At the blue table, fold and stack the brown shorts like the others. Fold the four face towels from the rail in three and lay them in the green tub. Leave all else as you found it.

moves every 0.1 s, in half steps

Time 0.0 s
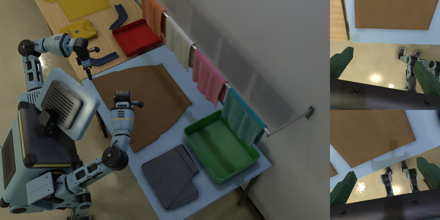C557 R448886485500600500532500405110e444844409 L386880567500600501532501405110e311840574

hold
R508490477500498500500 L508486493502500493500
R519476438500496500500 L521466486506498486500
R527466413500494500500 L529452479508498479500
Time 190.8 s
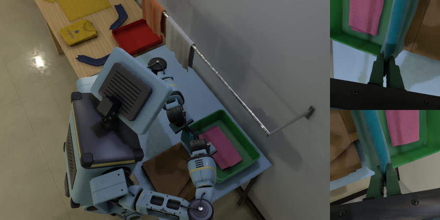C557 R554875421529594517581466548007e532811336 L529874463529594518419534452007e490830528

hold
hold
R496496501500502500500
R502500499
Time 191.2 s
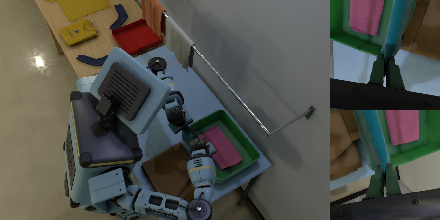C557 R553874421529594517581466548007e533811335 L528874464529594518419534452007e491830528

hold
L502500499500502500500
hold
hold
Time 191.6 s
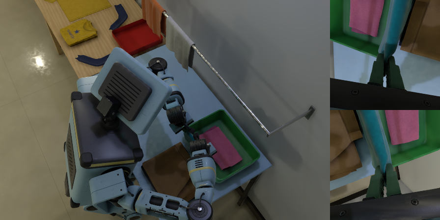C557 R553874421529594517581466548007e533811335 L529874464529594517419534452007e491830528

hold
hold
hold
hold
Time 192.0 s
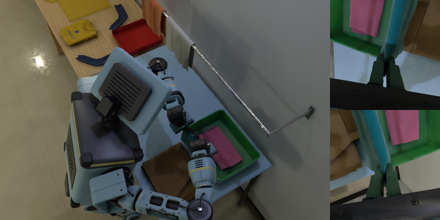C557 R554874421529594517581466548007e533811335 L529874464529594517419534452007e491830528

hold
hold
hold
hold
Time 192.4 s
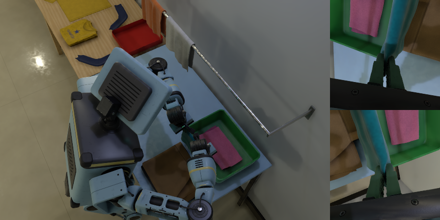C557 R554874421529594517581466548007e533811335 L529874464529594517419534452007e491830528

hold
hold
hold
hold
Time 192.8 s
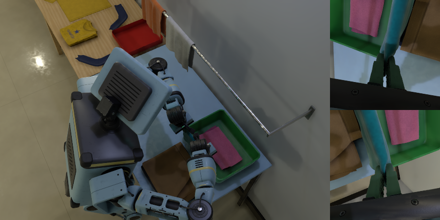C557 R554874421529594517581466548007e533811335 L529874464529594517419534452007e491830528

hold
hold
hold
hold
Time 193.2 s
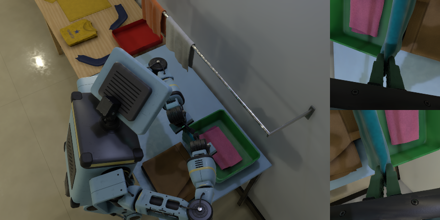C557 R554874421529594517581466548007e533811335 L529874464529594517419534452007e491830528

hold
hold
hold
hold
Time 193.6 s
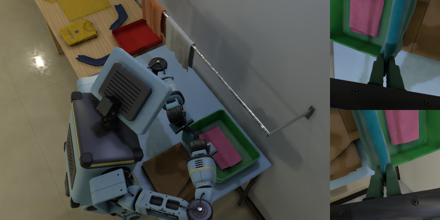C557 R554874421529594517581466548007e533811335 L529874464529594517419534452007e491830528

hold
hold
hold
hold
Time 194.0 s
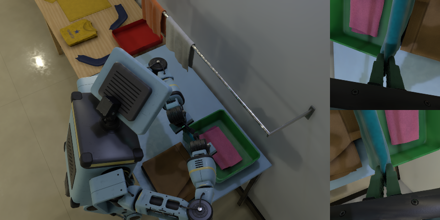C557 R554874421529594517581466548007e533811335 L529874464529594517419534452007e491830528

hold
R525502516506500492500 L525502516506500492500
R549504532510500483500 L548506530510500483500
R558508535511502480500 L558508535511502480500
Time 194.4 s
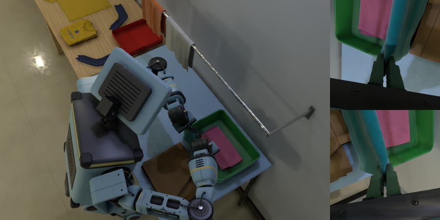C557 R560875425536591521578458546007e534813337 L535875468537591522422543454007e491829529

R558506535513502480500 L559506537513502480500
R556504536513500480500 L556504536513500480500
R556506536513500480500e506512521 L556508534511500480500
R558518535511500480500 L558518535509500481500
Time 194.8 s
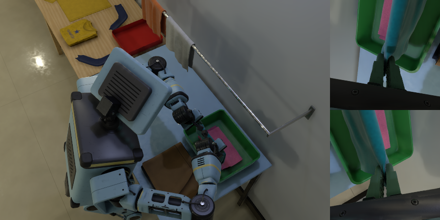C557 R573876433549582529571443541007e535816342 L548876475549582529429557458007e490829530

R558528535508500483500 L558530535510500485500
R558536533509500487500 L558538535509502487500
R558534533508500485500 L558536533508502485500e500512500
R558534533508500485500 L558534533508500485500
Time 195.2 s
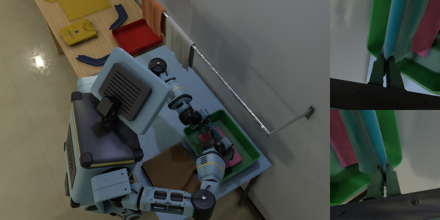C557 R586884441557575533565434538007e537823349 L561884483557575534435566463007e490832530

R558534533509500487500 L558532533506500486500
R557526531507500490500 L555528532505500488500
R553520531504500493500e503516545 L553522531504500493500
R553516531502500493500 L552516529503500495500
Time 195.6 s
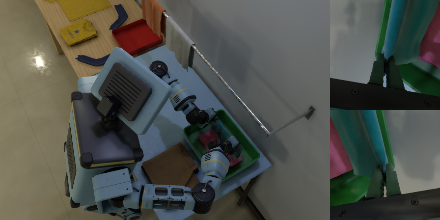C557 R598890448562570536560428535007e538830358 L573890491562569537440572465007e490836528

R553516531503500495500 L550518529503500495500
R553520531503500495500 L552520529503500495500
R552518529503500495500 L552518529e508506483
R540524522 L540522524501502496500e508508485
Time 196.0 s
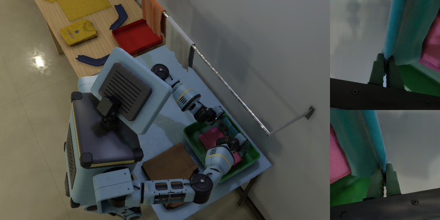C557 R609894455563567538558426534007e537834369 L585894497563568538442574466007e492838525

R525528514 L525528514
R502526501498500501500 L500528500498500501500
R483518490497500503500 L480520489497500505500
R474516483497500505500 L472516483497500505500
